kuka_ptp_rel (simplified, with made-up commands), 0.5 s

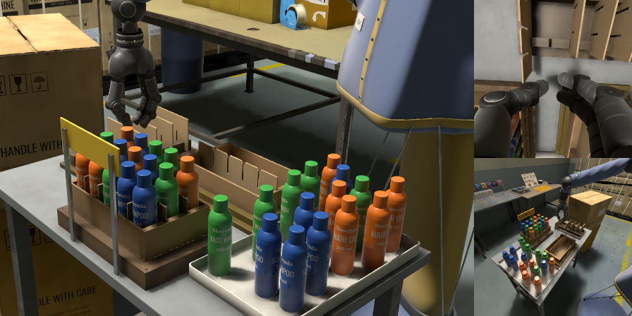R joints 118 -5 -122 77 -62 35 -37, 814 196 168, -1 0 -100, -87 -50 1, 13, tips 0 -18 176, 15 17 178, -15 17 178. Torso joints 607. Base. Camera 917 1640 706, -22 -89 -40, -97 23 3

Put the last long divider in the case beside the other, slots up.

PTP_REL {A1 -2.61, A2 -0.67, A3 -6.62, A4 -11.82, A5 0.28, A6 4.94, A7 -10.54}
GRIP(12.7)
